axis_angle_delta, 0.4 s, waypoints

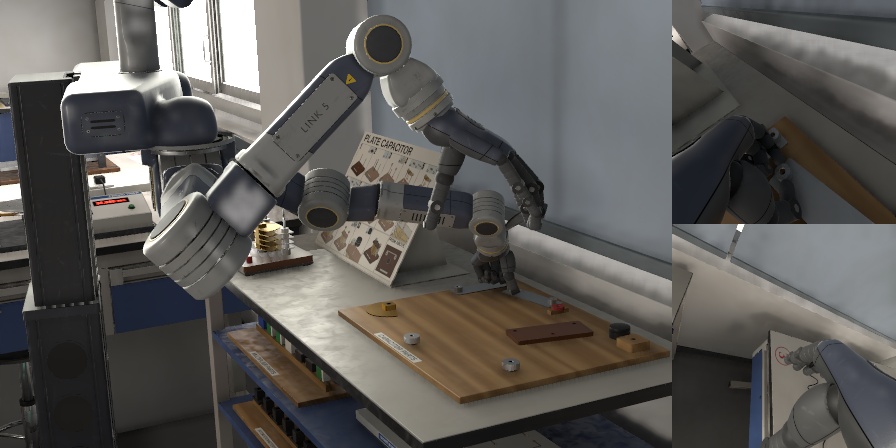R 401 -492 359, 0 0 -100, 97 -26 0, 96, tips 15 -12 123, 21 106 124, 4 106 125, -13 107 122, -28 104 102. L 729 237 12, 30 -3 -95, -12 -99 0, 9, tips 17 -29 106, 18 -62 108, 6 -43 74, -10 -40 66, -21 -39 60. Base. Camera -4 -1607 651, 20 95 -24, 98 -21 -5

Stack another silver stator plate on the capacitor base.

right position: 0.0 0.0 0.0; thumb: 0.0 0.0 0.0
left position: 0.0 0.0 0.0; gripper: 0.2; thumb: 0.1 -0.5 -0.2; index: 0.1 0.7 -0.2; middle: 0.0 0.0 -0.2; ring: 0.0 0.0 -0.2; little: 0.0 0.0 -0.2
base: 0.0 0.0 0.0
